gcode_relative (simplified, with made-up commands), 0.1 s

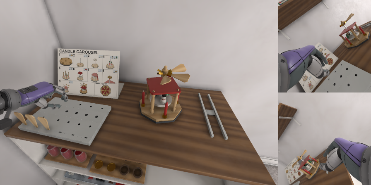R 437 -456 1020, 32 93 -18, 95 -33 1, 15, tips 15 26 125, 15 68 126, 7 43 74, -10 41 66. L 502 382 990, 47 -6 -88, -81 36 -46, 19, tips 15 -30 124, 23 -64 125, 6 -64 125, -10 -40 66. Base. Head 9 36. Camera 177 13 1316, 80 12 -59, 15 -99 0

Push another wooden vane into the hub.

T1 G91 G1 X0.0 Y0.0 Z0.0 A0.0 B0.0 C0.0 S15.0
T2 G91 G1 X-3.7 Y21.1 Z-8.0 A2.6 B5.5 C3.8 S19.1
